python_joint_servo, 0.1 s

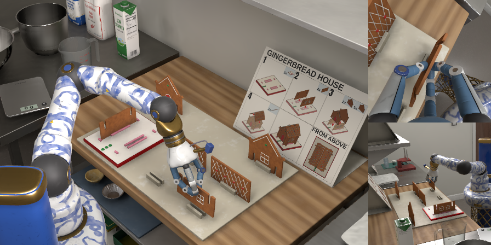R joints -5 74 -102 129 67 61 99, 143 -379 94, -32 -35 -88, -72 69 -1, 3, tips 0 -12 147, 8 5 144, -5 5 146. Torso joints 522. Base. Camera -1065 -438 1256, 79 6 -61, 6 -100 -2
arm.servo_j([-0.087, 1.298, -1.774, 2.253, 1.164, 1.060, 1.733])
arm.gripper.move(0.003)
arm.move_thumb(0.000, -0.012, 0.147)
arm.move_index(0.008, 0.005, 0.144)
arm.move_middle(-0.005, 0.005, 0.146)
torso.move(0.522)
base.move(0.000, 0.000, 0.000)

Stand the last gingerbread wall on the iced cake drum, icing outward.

arm.servo_j([-0.180, 1.280, -1.849, 2.266, 1.119, 1.097, 1.699])
arm.gripper.move(0.000)
arm.move_thumb(0.000, -0.001, 0.141)
arm.move_index(0.000, 0.000, 0.139)
arm.move_middle(0.006, -0.004, 0.138)
base.move(0.000, 0.000, 0.001)
